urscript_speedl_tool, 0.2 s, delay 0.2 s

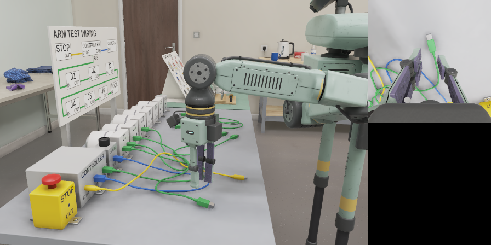R 36 327 670, 0 100 0, -54 0 -84, 30. Base. Camera 398, 0 28 96, 100 0 0

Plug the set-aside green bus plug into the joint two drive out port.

speedl(in_tool([0.014, 0.010, 0.036, -0.01, -0.20, -0.30]), a=5)
rq_move(192)
set_base([0.000, 0.000, 0.00])
